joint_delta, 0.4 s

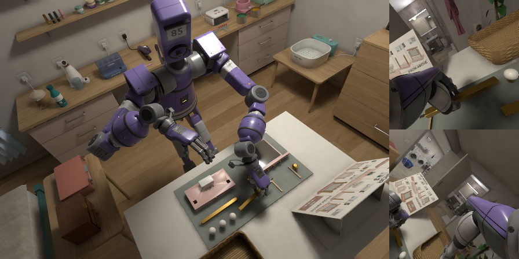R joints 91 65 -40 130 59 -71 29, 505 -193 409, 49 0 -87, 78 45 44, 96, tips 15 -12 123, 21 106 124, 4 106 125, -13 107 122. L joints 85 17 -81 76 27 -64 75, 623 2 62, 8 -9 -99, -99 -8 -7, 11, tips 15 -34 124, 23 -59 125, 6 -60 124, -10 -41 57. Torso joints 460. Base. Camera 935 -371 1087, -60 26 -75, 55 82 -15

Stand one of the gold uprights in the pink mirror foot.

Rt500500500i500500500m500500500r500500500 L547524465602493459398489t502485495i499508497m500506498r500499498 B500500500
